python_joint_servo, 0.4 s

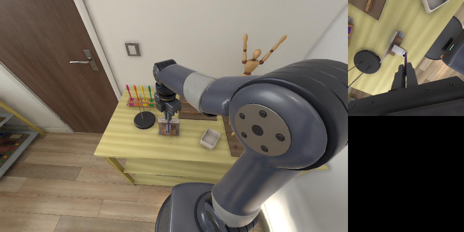R joints -33 16 89 1 75 75, 386 211 211, -1 1 -100, -67 -74 0, 6. Torso joints 441. Base. Head 4 50. Camera 17 159 662, 64 4 -76, 7 -100 0
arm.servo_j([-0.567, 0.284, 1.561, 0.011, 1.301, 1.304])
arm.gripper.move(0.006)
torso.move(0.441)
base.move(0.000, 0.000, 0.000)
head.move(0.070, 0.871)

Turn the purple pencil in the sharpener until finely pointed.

arm.servo_j([-0.569, 0.281, 1.572, 0.006, 1.288, 2.293])
arm.gripper.move(0.000)
head.move(0.070, 0.868)
